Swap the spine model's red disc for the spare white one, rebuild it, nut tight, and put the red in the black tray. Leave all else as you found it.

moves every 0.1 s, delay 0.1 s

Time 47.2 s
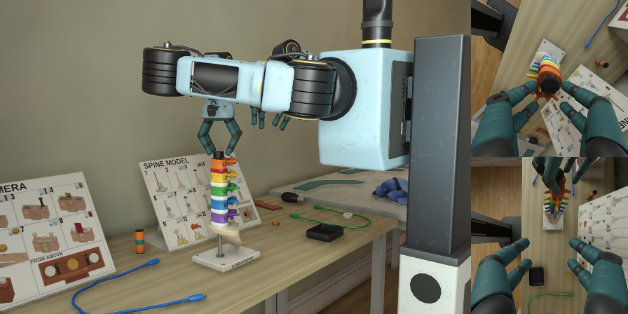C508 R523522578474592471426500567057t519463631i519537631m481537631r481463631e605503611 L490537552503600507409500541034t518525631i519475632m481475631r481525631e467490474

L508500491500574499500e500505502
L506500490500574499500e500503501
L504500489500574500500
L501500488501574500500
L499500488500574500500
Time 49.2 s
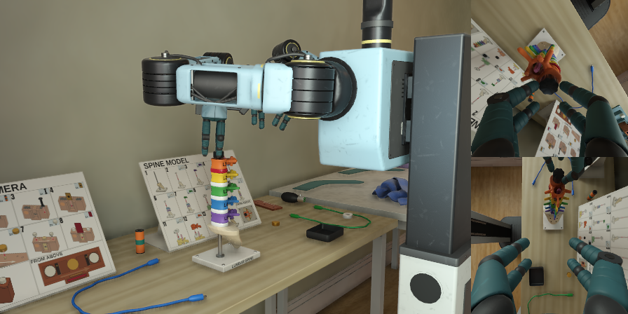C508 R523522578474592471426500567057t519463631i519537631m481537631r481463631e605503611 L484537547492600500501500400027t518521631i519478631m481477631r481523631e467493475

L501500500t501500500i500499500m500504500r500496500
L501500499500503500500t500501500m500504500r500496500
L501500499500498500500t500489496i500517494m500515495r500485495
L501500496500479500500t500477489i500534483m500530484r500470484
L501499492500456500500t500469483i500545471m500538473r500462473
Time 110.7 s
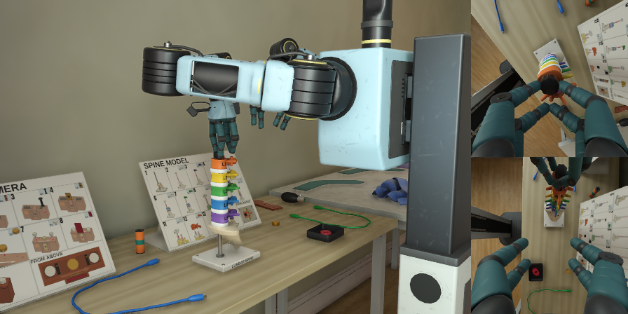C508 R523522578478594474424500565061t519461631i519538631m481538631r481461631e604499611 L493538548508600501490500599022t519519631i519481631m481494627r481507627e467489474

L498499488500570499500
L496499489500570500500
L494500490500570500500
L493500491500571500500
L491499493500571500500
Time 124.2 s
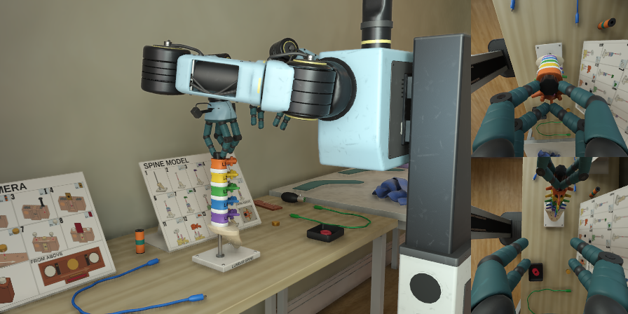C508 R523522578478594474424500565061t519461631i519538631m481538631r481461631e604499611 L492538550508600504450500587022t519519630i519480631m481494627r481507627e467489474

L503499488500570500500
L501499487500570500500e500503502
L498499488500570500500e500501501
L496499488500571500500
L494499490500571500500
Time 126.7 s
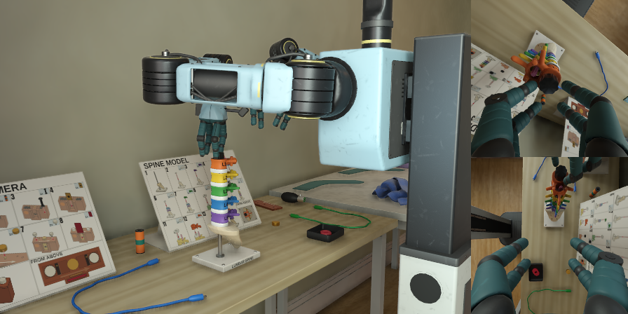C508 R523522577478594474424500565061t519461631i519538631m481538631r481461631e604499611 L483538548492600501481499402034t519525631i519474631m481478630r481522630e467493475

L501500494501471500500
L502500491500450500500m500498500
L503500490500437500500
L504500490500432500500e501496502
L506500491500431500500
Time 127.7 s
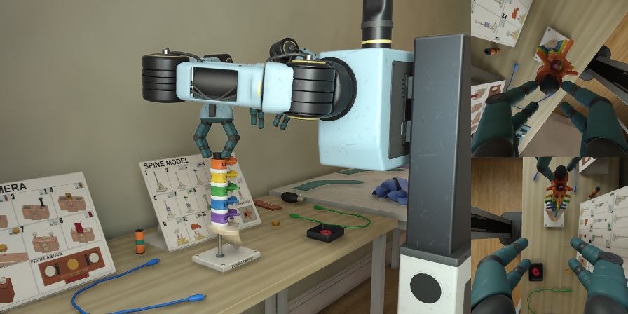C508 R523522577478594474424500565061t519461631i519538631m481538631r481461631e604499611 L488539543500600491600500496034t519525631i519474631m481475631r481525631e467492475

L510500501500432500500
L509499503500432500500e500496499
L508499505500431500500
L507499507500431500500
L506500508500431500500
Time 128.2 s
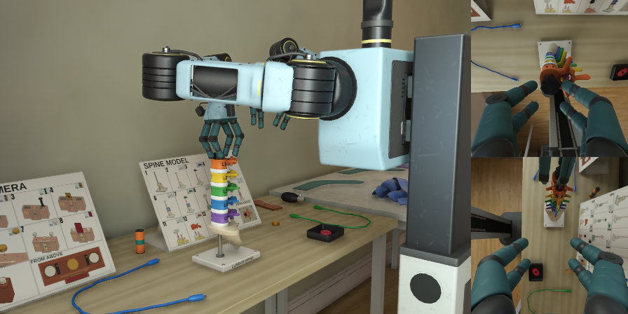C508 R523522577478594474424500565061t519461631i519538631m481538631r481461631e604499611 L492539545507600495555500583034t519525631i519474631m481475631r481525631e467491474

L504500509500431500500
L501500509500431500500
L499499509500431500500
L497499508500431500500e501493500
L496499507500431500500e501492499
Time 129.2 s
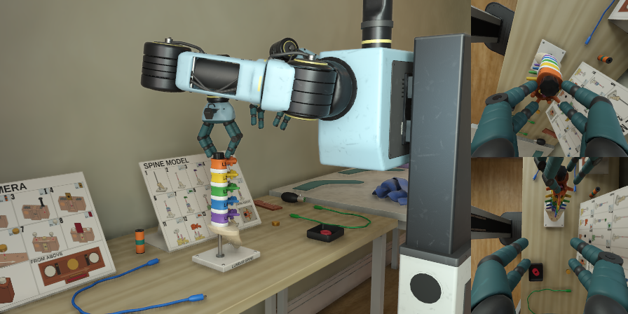C508 R523522577478594474424500565061t519461631i519538631m481538631r481461631e604499611 L488539552501600508400500509034t519525631i519474631m481475631r481525631e467486474

L492499497500437500500t499491500i500510500m500509500r500491500
L493499497500451501500t499496499i500508498m500507498r500493498
L496500497500467500500t500499500i500502500m500501500r500499500
L498500498500483500500m500504501r500497501
L499500499500493500500t500501501m500502501r500498501
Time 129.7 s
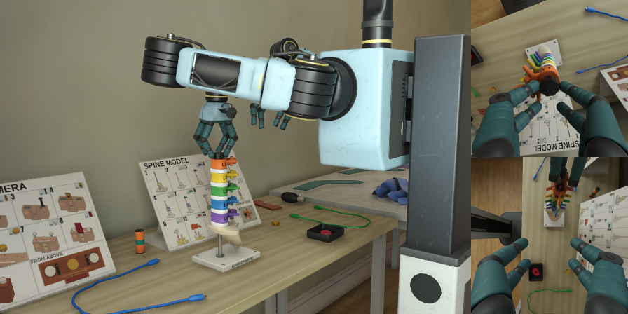C508 R524522577478594474424500565061t519461631i519538631m481538631r481461631e604499611 L486539551495600507417500444027t519522631i519478631m481480631r481520630e467485473

Lm500504501r500496501
Lt500498500i500504499m500503499r500497499
Lt500487495i500522492m500519492r500481492
Lt500477489i500536481m500533481r500468481
Lt500474486i500541474m500534476r500466476
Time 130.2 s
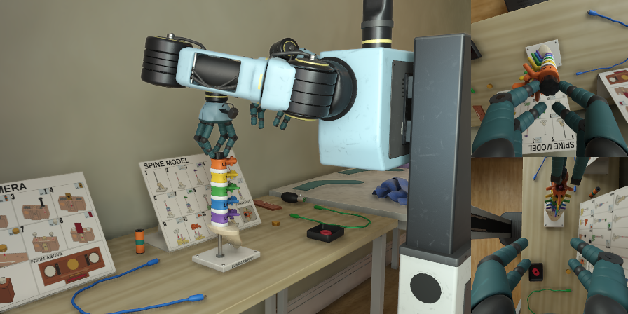C508 R523522578478594474424500565061t519461631i519538631m481538631r481461631e604499611 L486539551495600507418500443021t519519630i519481631m481495627r481505626e468485474

L501499498500502500500t500477489i500538477m500524483r500476483
L503498499500520500500t500481493i500532484m500518490r500482490
L507498501500543500500t500487496i500524490m500510495r500490495
L509499501500561500500t500488497i500523491m500510496r500491496e499505500
L511499499500569500500t500484494i500527488m500514493r500486493e499505500
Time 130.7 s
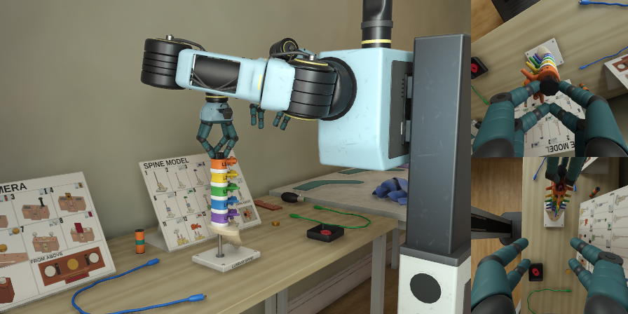C508 R523522578478594474424500565061t519461631i519538631m481538631r481461631e604499611 L487539552499600508402500480022t519519630i519481631m481494627r481506627e467486474

L511499497500572500500t500480492i500531484m500518489r500482489e499505500
L511499495500573500500t500478490i500535481m500522486r500478486
L510499493500573500500t500475488i500538478m500525483r500475483
L508499491500573500500t500473486i500541474m500528479r500472480
L507499489500573500500
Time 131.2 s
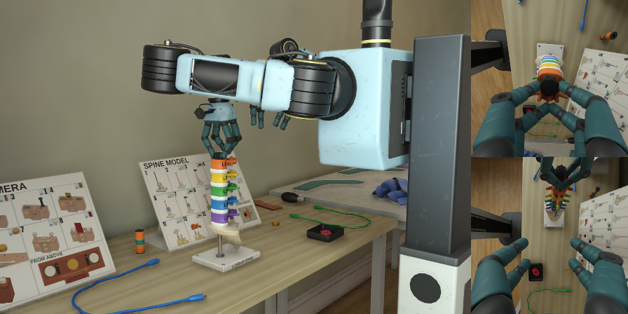C508 R523522578478594474424500565061t519461631i519538631m481538631r481461631e604499611 L492539550507600505437500577020t519519630i519482631m481495627r481505627e467488474

L505499488500573500500r500473480
L502499487500573499500i500540474
L500499487500572499500
L498499488500570500500
L496499489500566500500e500500500
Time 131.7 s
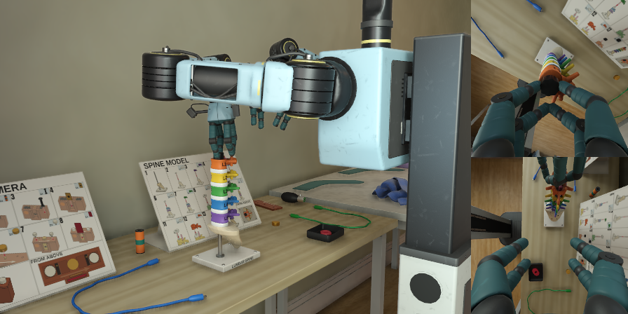C508 R523522578478594474424500565061t519461631i519538631m481538631r481461631e604499611 L492539546508600496538500592020t519519630i519482631m481495627r481505627e467491474

L496499491500559500500
L495499492500550500500
L496499494500541500500
L496499495500534500500
L497499496500528500500
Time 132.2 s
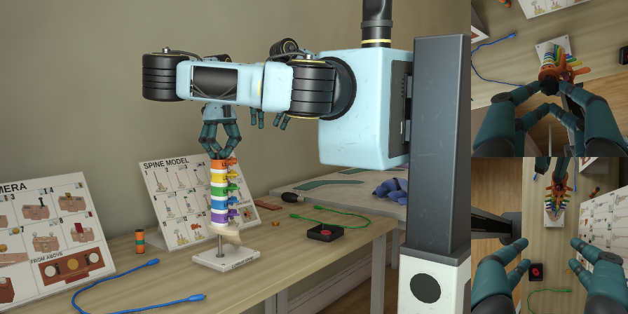C508 R523522578478594474424500565061t519461631i519538631m481538631r481461631e604499611 L490539544504600492588500547020t519519630i519482631m481495627r481505627e467491475

L497499496501524500500
L497499496501522500500
L497499497500521500500
L497499497500520500500
L497499497500520500500
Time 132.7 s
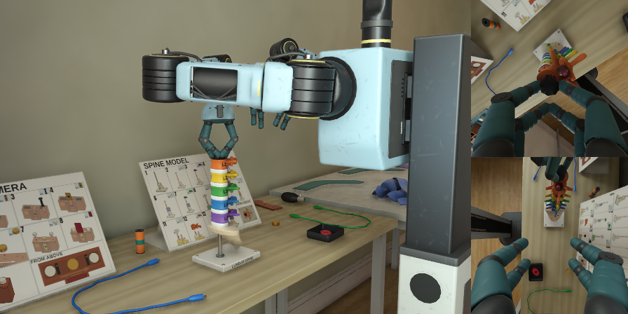C508 R523522578478594474424500565061t519461631i519538631m481538631r481461631e604499611 L489539543501600491600500510020t519519630i519482631m481495627r481505627e467492475

L497499497501520500500
L497499497501520500500
L497499498500520501500
L497499498500520501500
L497499498500520500500
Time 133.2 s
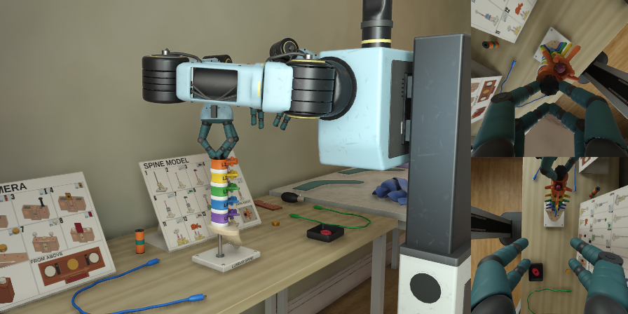C508 R524522578478594474424500565061t519461631i519538631m481538631r481461631e604499611 L487539543498600491598500480020t519518630i519482631m481495627r481505627e467492475

L497499498500520500500
L497499498500520500500
L497499499500520500500
L497499499501520500500
L497499499501520500500
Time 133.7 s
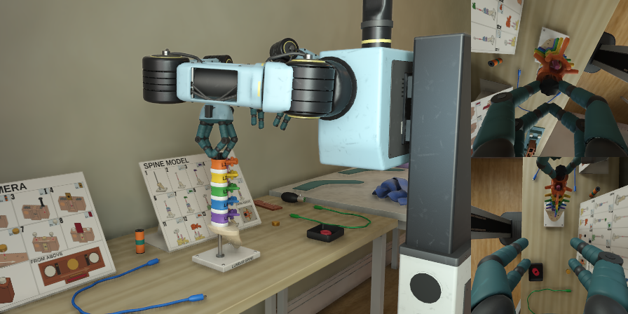C508 R524522578478594474424500565061t519461631i519538631m481538631r481461631e604499611 L486539544496600492587500451020t519518630i519482631m481495627r481505627e467493475

L497499499501520500500t499474487i501541473
L497499499500521500500
L497499499500521500500
L498499499500520500500
L498499500500520500500i501541473
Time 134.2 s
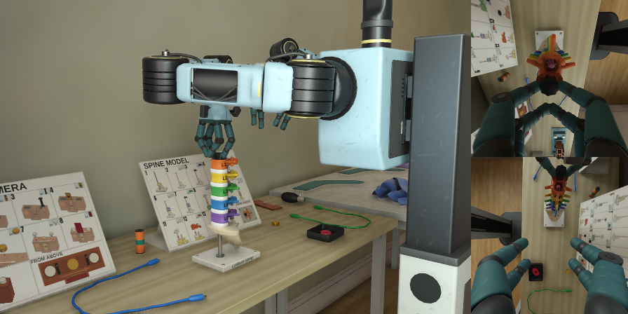C508 R524522578478594474424500565061t519461631i519538631m481538631r481461631e604499611 L485539545494600494569500427020t519518630i519482631m481495627r481505627e467493475

L498499500500520500500i501541473
L498499500500521500500i501541473
L498499500500520500500i501541473
L498499500500520500500i501541473
L498499500500520500500i501541473
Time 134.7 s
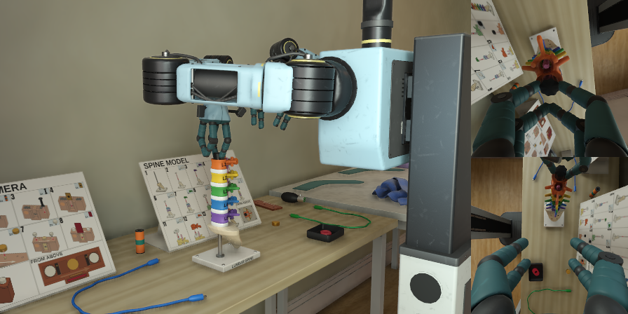C508 R524522578478594474424500565061t519461631i519538631m481538631r481461631e604499611 L484539546492600496544499410020t519518630i519482631m481495627r481505627e467493475

L498499500501518500500i501541473
L499499499501514500500i501541473
L499499499500508500500i501541473
L499499498500504500500i501541473
Li501541473
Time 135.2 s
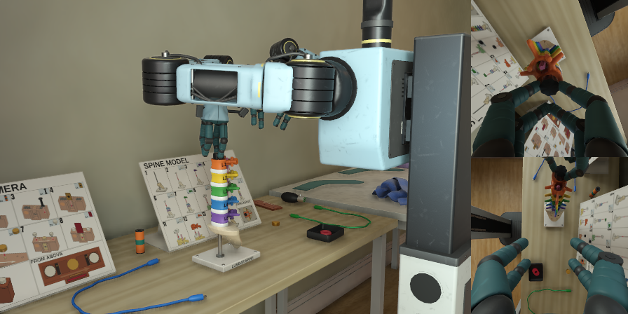C508 R524522578478594474424500565061t519461631i519538631m481538631r481461631e604499611 L484539547492600497527500404020t519518630i519482631m481495627r481505627e467493475

Li501541473
Li501541473
Li502541473
L499499498500502500500i502541473
L499499499500509500500i502541472
L499499500500515500500i502541472e500497499
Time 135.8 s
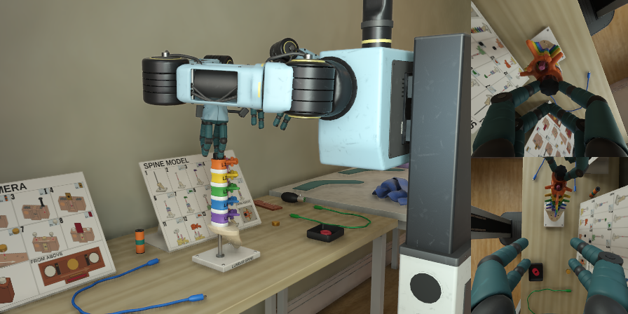C508 R524522578478594474424500565061t519461631i519538631m481538631r481461631e604499611 L484539547492600498523500403020t519518630i519482631m481495627r481505627e467493475

L499499500500519500500i502541473
L499499500500520500500i502541473
L499498501500520500500i502541472
L499498501500520500500i502541472
L499499500500519500500i502541472
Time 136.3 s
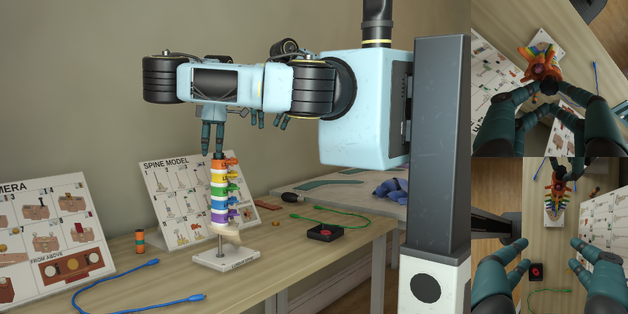C508 R524522578478594474424500565061t519461631i519538631m481538631r481461631e604499611 L484539548491600500494499400020t519518630i519482631m481495627r481505627e467493475

L499499500501515500500i502541472
L499499499501509500500i502541472
Li502541472
L499499498500502500500i502541472
Li502541472
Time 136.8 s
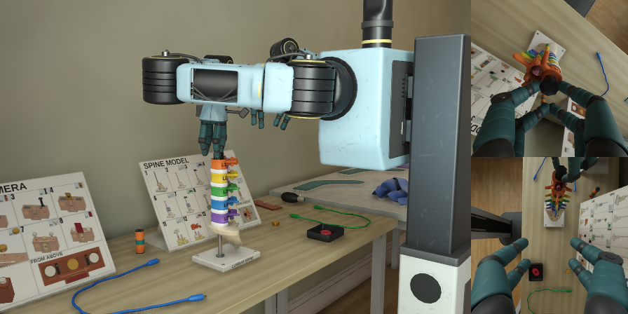C508 R524522578478594474424500565061t519461631i519538631m481538631r481461631e604499611 L484539549492600502481500402020t519518630i519481631m481495627r481505627e466493474

Li502541472
L500500498i502541472
Li502541472
Li502541472
Li502541472
Lt499475489i502540475m500526481r500474482
L499499498500499500500t500488496i501521491m500514493r500487493
L499498497500498500500t500501500i500499500m500499500r500501500
L499498497500497500500t500502500i500498500m500496500r500503500
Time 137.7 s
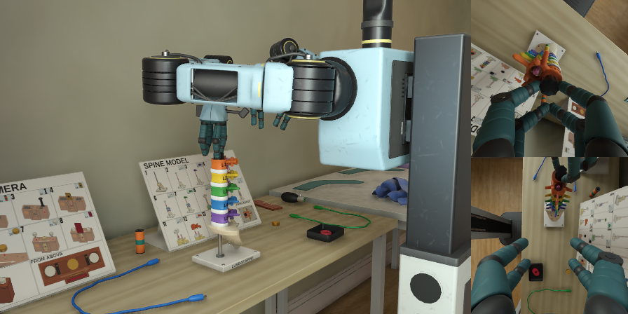C508 R524522578478594474424500565061t519461631i519538631m481538631r481461631e604499611 L484539548492600502481500402023t519519630i519480631m481494628r481506627e466493474

L499499498t500504500i500497500m500495500r500505500
Lt500507500i500496499m500487501r500513501
Lt500504501i500496500m500486503r500514503
Lm500487503r500512503
Li500499500r500508502
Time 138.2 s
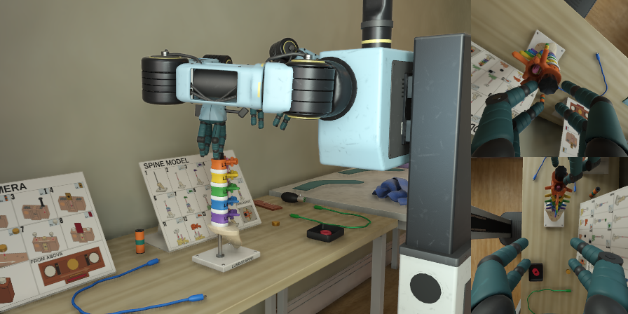C508 R523522577478594474424500565061t519461631i519538631m481538631r481461631e604499611 L483539548492600501483500401034t519525631i519474631m481480630r481520630e466493474

Li500501500
hold
hold
L501499495500477500500r500501501
L502499492500454500500
L503499490500438500500
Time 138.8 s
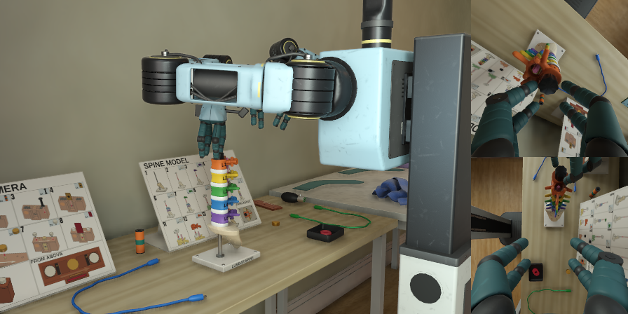C508 R523522577478594474424500565061t519461631i519538631m481538631r481461631e604499611 L483539547492600500497500400033t519525631i519475631m481476631r481525631e466493474

L504499490500433500500
L506499491500432500500
L508499492500431500500
L509500493499431500500
L509500495499434500500t500494500i500506500m500505500r500494500e501496502
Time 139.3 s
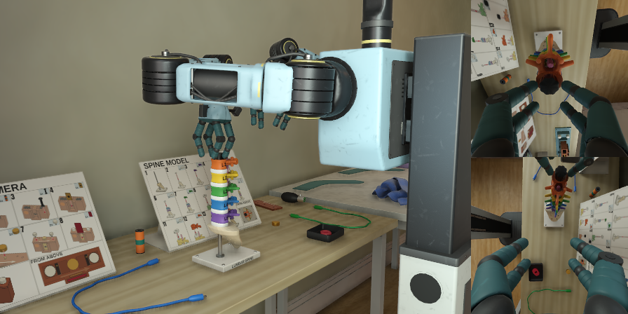C508 R523522577478594474424500565061t519461631i519538631m481538631r481461631e604499611 L486539544495600493583500444033t519525631i519475631m481476631r481525631e467493475

L508500497500447500500t500497499i500504499m500503499r500495499e501497502
L506499498500462500500t500488496i500518494m500518494r500481493
L504499498500479500500t499500500i500505500m500504500r500495500
Lt500502501i500498501m500501502r500498501
Lm500499503r500501503
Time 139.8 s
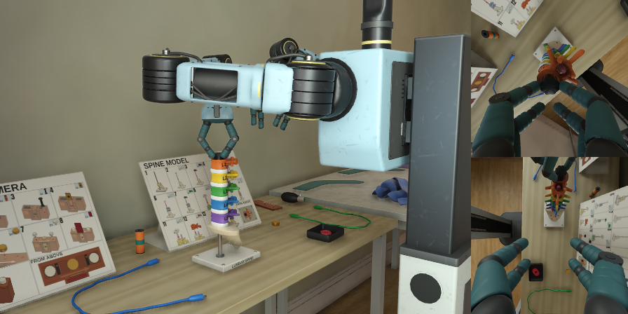C508 R523522577478594474424500565061t519461631i519538631m481538631r481461631e604499611 L488539543501600491600500504025t518521631i519480631m481486629r481514629e467492475

Lt500495499i500509498m500505499r500495499
Lt500483494i500526489m500522489r500478489
Lt500473488i500539478m500534478r500466478
Lt500472486i500541474m500530478r500470478
R501500499 Lt500472486i500541474m500528480r500472480
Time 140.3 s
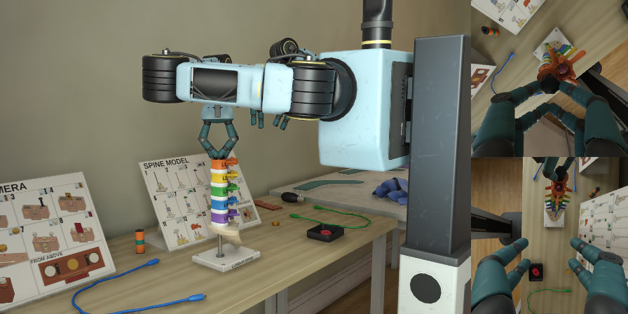C508 R523522577478594474424500565061t519461631i519538631m481538631r481461631e604499611 L488539543501600491600500505020t519519630i519482631m481495626r481504626e467492475

L500499500500503500500
L499499500500510500500r500473480
L498499500500516500500
L498499500501519500500
L497499501501520500500
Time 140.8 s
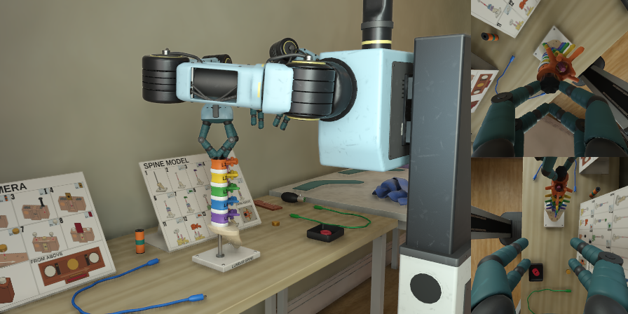C508 R523522577478594474424500565061t519461631i519538631m481538631r481461631e604499611 L487539543499600491600500490020t519519630i519482631m481495626r481504627e467492475

L498499501501521500500
L498499501500519500500
L499499501500515500500
L500499501500511500500
L500499501500508500500
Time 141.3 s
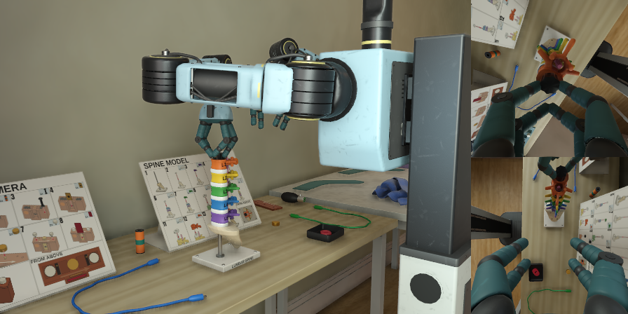C508 R523522577478594474424500565061t519461631i519538631m481538631r481461631e604499611 L486539543497600491594500467020t519519630i519482631m481495626r481504627e467492475

L500499501500508500500
L500499501501507500500
L500499501501508500500
L500499501501508500500
L500499501500508500500
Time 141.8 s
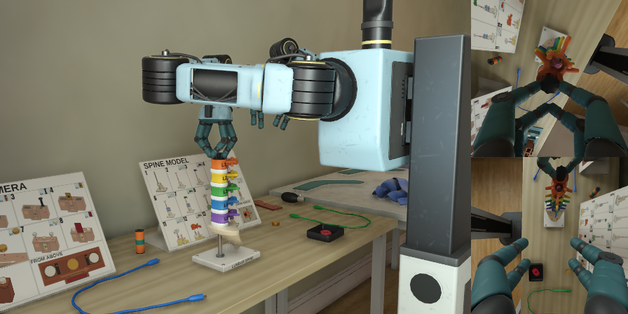C508 R523522577478594474424500565061t519461631i519538631m481538631r481461631e604499611 L486539543496600492590500457020t519519630i519482631m481495626r481504627e467493475

L500499501500507500500
L501499501500507500500
L501499501500507500500
L501499501500508500500
L501499501500508500500
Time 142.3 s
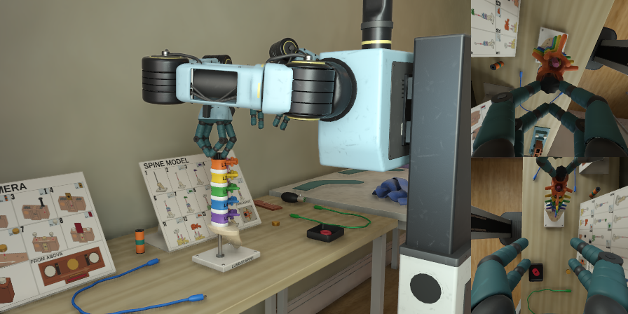C508 R523522577478594474424500565061t519461631i519538631m481538631r481461631e604499611 L485539543496600492586500449020t519519630i519482631m481495626r481504627e467493475

L501499501501508500500
L501499501501508500500
L501499501500508500500
L501499501500508500500
L502499500500498500500
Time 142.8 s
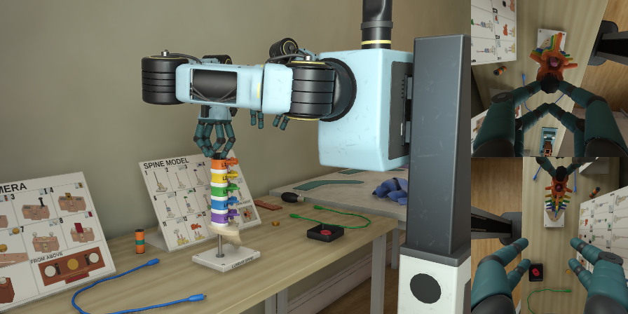C508 R523522577478594474424500565061t519461631i519538631m481538631r481461631e604499611 L485539544495600493581500441020t519519630i519482631m481495626r481504627e467493475

L502499499
hold
hold
hold
L501499500500506500500
L500499501500511500500
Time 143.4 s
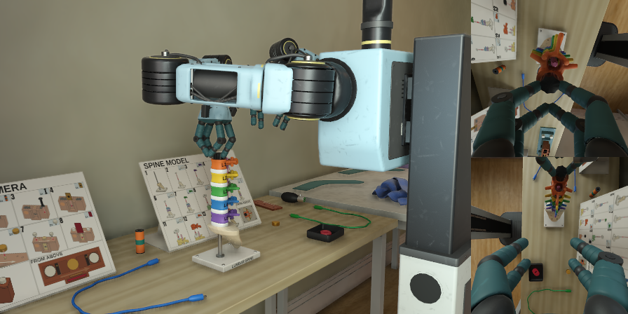C508 R523522577478594474424500565061t519461631i519538631m481538631r481461631e604499611 L485539543495600493582500443020t519519630i519482631m481495626r481504627e467493475

L500499501500514500500
L500499501500514500500
L500500501500511500500t499473487i501541473
hold
hold
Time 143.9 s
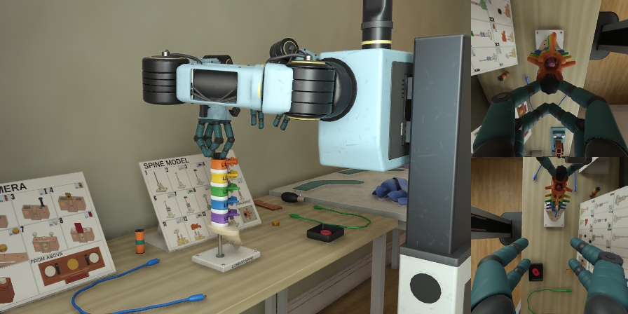C508 R523522577478594474424500565061t519461631i519538631m481538631r481461631e604499611 L485539544494600493572500430020t520519630i519482631m481495626r481504627e467493475

hold
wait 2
L501499499500499500500t499479491i501533482m500522486r500479486
L501499499500498500500t500493498i500512496m500508496r500492496
Lt500501500i500499500m500499500r500501500
Lt500503500i500497500m500497500r500503500
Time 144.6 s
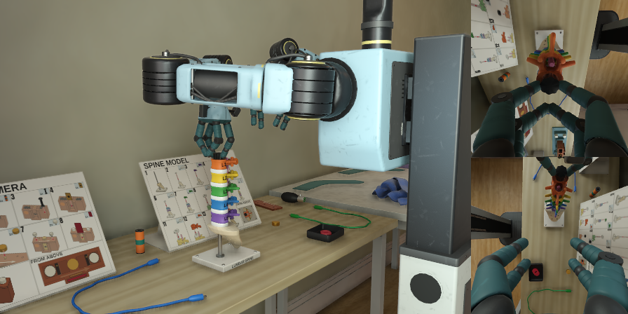C508 R523522577478594474424500565061t519461631i519538631m481538631r481461631e604499611 L485539544494600493573500431022t520520630i519481631m481494627r481505627e467493475

Lt500504500i500495500m500496500r500504500
Lt499506500i500495499m500488502r500513502
Li500496500m500487503r500515503
L500498498t499504501i500495500m500485503r500516503
L500490498t499509501i500489500m500482502r500519502
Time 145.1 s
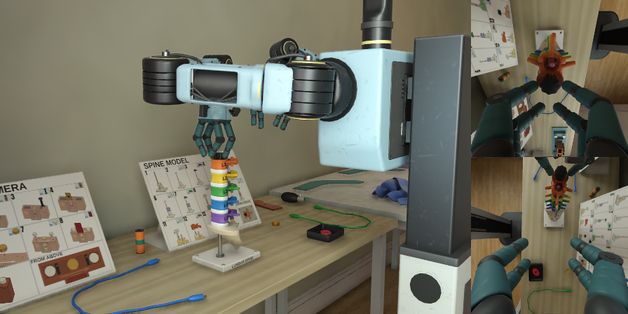C508 R523522577478594474424500565061t519461631i519538631m481538631r481461631e604499611 L485539544494600493573500431034t519526630i519475631m481484629r481516629e467493475

L500480497501501500500m500485501
L498469489502499499500i500493500e499480487
L494465476504495498500e497477472
L488469457507488496500r500502500
L483478441510482495500
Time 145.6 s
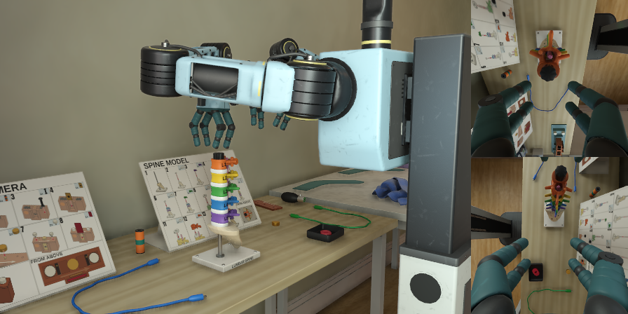C508 R523522578478594474424500565061t519461631i519538631m481538631r481461631e604499611 L484530541495600496574501432053t518535631i519465631m481466631r481534631e466487471

L480485431511478493500
L479487428511476493500
L481489430510477493500
L483489436509479494500
L487492449507483495500
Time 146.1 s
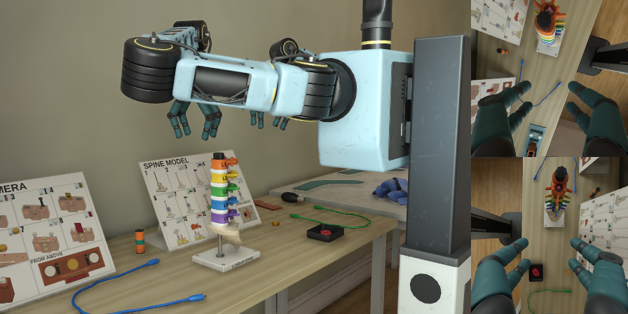C508 R523522577478594474424500565061t519461631i519538631m481538631r481461631e604499611 L475522511503599514592502461054t518535631i519465631m481465631r481535631e470491428

L491494463505488496500
L495497479502493497500
hold
hold
hold
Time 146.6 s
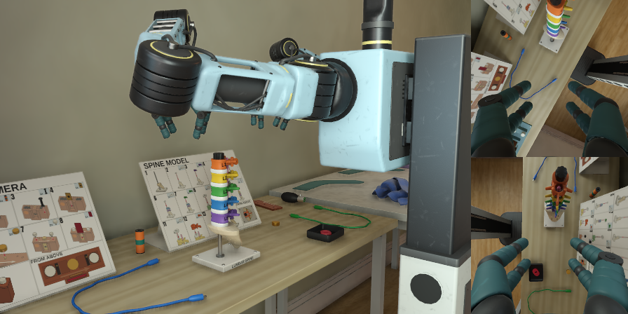C508 R523522577478594474424500565061t519461631i519538631m481538631r481461631e604499611 L471520499506598520597500474054t518535631i519465631m481465631r481535631e475494417

hold
hold
L501499499
hold
hold
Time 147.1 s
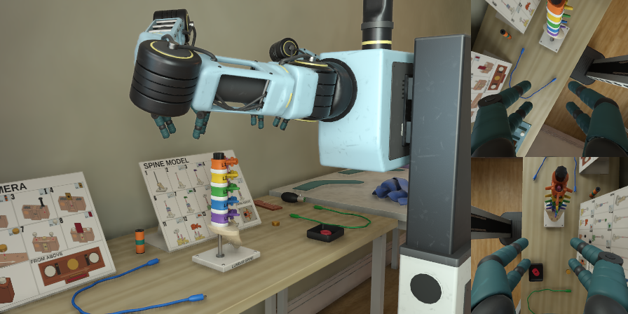C508 R523522577478594474424500565061t519461631i519538631m481538631r481461631e604499611 L471520499506598520597499474054t518535631i519465631m481465631r481535631e475494417

hold
hold
hold
hold
hold
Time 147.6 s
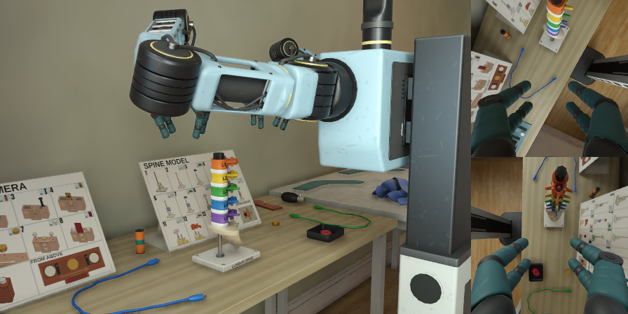C508 R523522577478594474424500565061t519461631i519538631m481538631r481461631e604499611 L471520499506598520597499474054t518535631i519465631m481465631r481535631e475494417

done
